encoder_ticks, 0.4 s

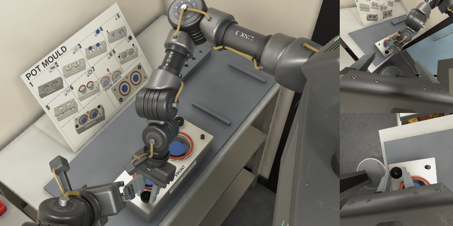R joints 85 32 -112 118 -47 -19 -84, 446 -115 936, 12 35 -93, 95 -32 0, 30. L joints 88 36 -65 118 -62 16 -66, 459 35 1233, -4 -75 -66, -92 -24 32, 110. Torso joints 840. Base. Camera 223 426 2001, 17 -61 -78, -97 -26 -1
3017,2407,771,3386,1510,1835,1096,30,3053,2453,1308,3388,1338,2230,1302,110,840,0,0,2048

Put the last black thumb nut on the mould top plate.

3001,2404,768,3372,1520,1827,1081,1,3052,2454,1308,3388,1339,2231,1301,110,840,0,0,2048
